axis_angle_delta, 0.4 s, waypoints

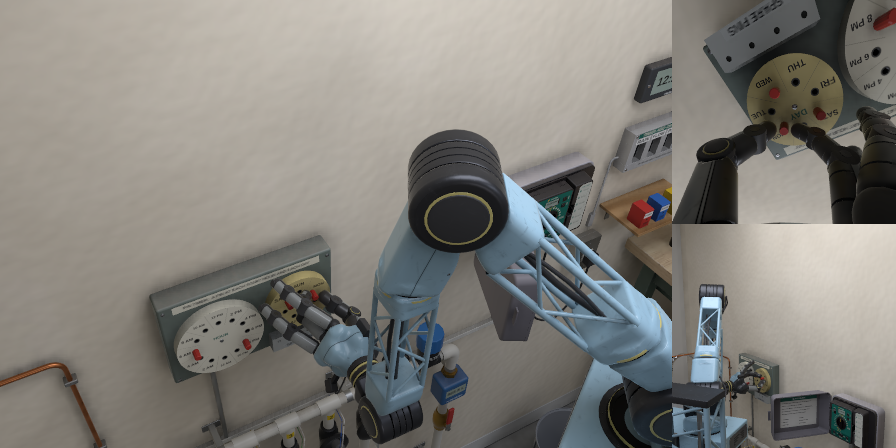R 666 48 1240, 85 -52 0, 46 75 48, 19, tips 0 -22 175, 30 102 173, 0 20 178, -30 102 173. Base. Camera 184 765 2216, 39 -63 -67, -85 -52 0

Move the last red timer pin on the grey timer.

position: -0.6 0.4 0.0; gripper: 4.5; thumb: 0.0 -1.5 0.0; index: 0.0 2.2 -1.5; middle: 0.0 1.5 0.0; ring: 0.0 2.1 -1.5
base: 0.0 0.0 0.0
